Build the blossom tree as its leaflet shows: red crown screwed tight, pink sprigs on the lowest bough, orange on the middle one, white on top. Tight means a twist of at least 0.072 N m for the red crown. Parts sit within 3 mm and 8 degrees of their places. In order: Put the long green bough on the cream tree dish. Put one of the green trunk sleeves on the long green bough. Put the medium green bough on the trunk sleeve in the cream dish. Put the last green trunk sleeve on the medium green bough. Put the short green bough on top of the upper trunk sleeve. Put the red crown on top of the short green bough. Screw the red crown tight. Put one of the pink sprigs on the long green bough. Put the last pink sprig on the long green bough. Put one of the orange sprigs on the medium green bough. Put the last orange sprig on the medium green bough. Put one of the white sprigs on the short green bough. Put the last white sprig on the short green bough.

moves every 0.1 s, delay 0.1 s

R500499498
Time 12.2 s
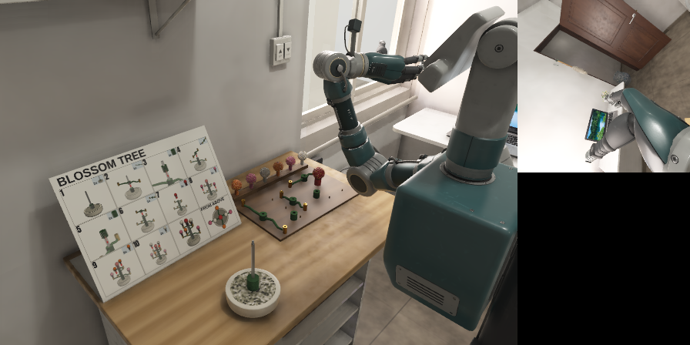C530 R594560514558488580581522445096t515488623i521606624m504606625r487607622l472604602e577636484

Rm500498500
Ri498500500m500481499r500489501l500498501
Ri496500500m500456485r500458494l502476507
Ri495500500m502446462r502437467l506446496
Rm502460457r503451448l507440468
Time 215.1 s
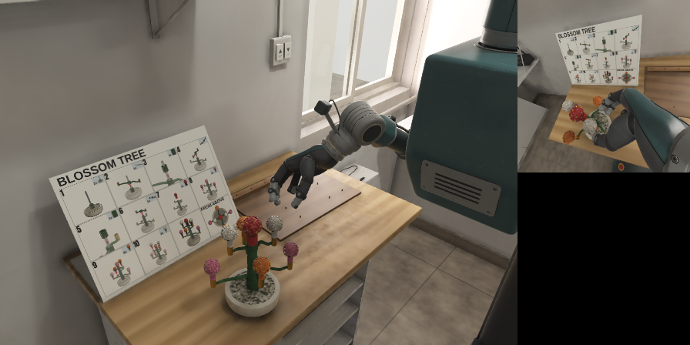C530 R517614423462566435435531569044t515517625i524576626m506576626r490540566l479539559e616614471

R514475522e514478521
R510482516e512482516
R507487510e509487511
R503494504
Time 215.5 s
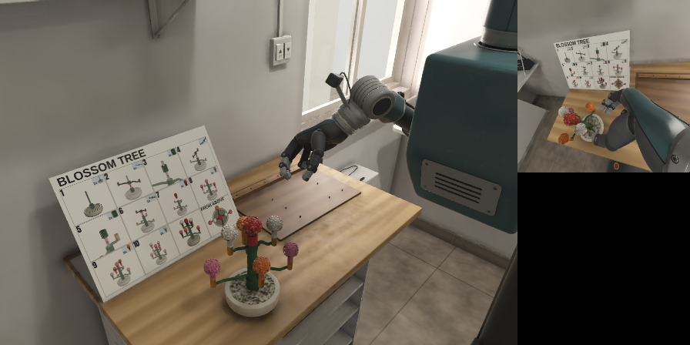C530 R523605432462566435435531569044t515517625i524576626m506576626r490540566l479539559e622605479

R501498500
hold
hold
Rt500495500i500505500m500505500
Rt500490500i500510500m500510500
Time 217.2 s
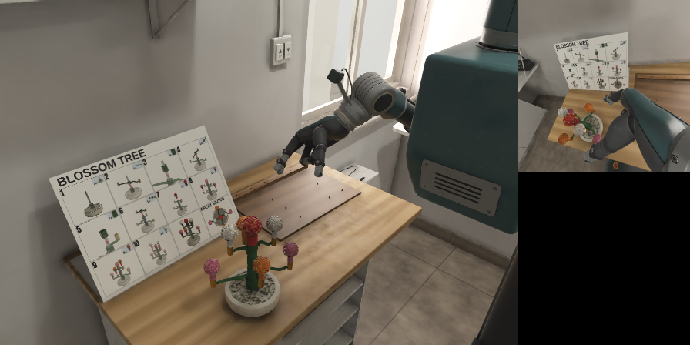C530 R523604433462566435435531569096t515488623i524603625m507606625r490540566l479539559e623604480

hold
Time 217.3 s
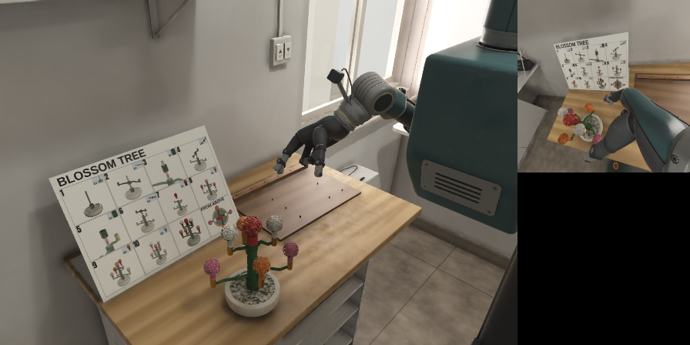C530 R523604433462566435435531569096t515488623i524603625m507606625r490540566l479539559e623604480

hold
hold
hold
hold
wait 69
done
